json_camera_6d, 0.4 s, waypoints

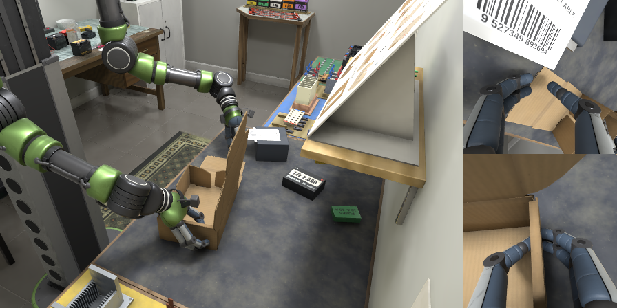R -72 218 850, 58 74 32, -24 54 -81, 3, tips 0 -12 143, 12 8 144, -12 8 145. L 20 -14 1167, 15 96 24, 33 18 -93, 23, tips 0 21 145, 12 -19 147, -12 -20 147. Base. Camera 691, 3 -82 -57
{"right": {"position": [-0.072, 0.218, 0.850], "rotation": [0.776, -0.398, -0.490, -0.236, 0.537, -0.810], "gripper": 0.003, "thumb": [0.000, -0.012, 0.143], "index": [0.012, 0.008, 0.144], "middle": [-0.012, 0.008, 0.145]}, "left": {"position": [0.020, -0.014, 1.167], "rotation": [0.931, -0.220, 0.291, 0.333, 0.183, -0.925], "gripper": 0.023, "thumb": [0.000, 0.021, 0.145], "index": [0.012, -0.019, 0.147], "middle": [-0.012, -0.020, 0.147]}, "base": [0.000, 0.000, 0.000]}

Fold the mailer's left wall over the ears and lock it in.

{"right": {"position": [-0.074, 0.225, 0.853], "rotation": [0.783, -0.387, -0.487, -0.238, 0.537, -0.810], "gripper": 0.000, "thumb": [0.000, 0.006, 0.134], "index": [0.012, -0.005, 0.139], "middle": [-0.012, -0.006, 0.139]}, "left": {"position": [0.023, -0.011, 1.174], "rotation": [0.928, -0.194, 0.319, 0.355, 0.192, -0.915], "gripper": 0.024, "thumb": [0.000, 0.021, 0.145], "index": [0.012, -0.019, 0.147], "middle": [-0.012, -0.020, 0.146]}, "base": [0.000, 0.000, 0.000]}
